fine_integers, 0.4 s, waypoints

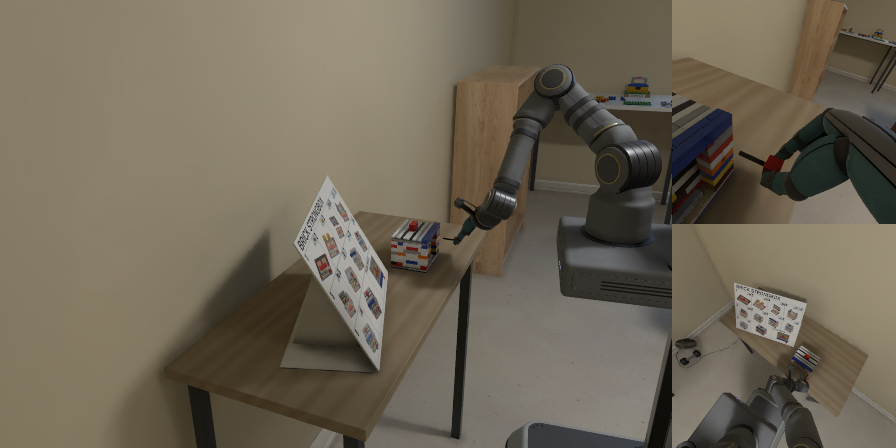R 419 -117 54, 55 -6 -84, -10 -99 1, 5, tips 14 26 104, 13 49 106, 6 38 53. Base. Camera 278 1307 654, 30 -88 -37, -95 -31 -3
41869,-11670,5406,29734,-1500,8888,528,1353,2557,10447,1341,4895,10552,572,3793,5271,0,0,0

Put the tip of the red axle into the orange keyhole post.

42124,-10519,4925,29759,-1515,8844,0,1345,3058,10345,1430,4351,10405,572,3693,5420,-5,-1,1
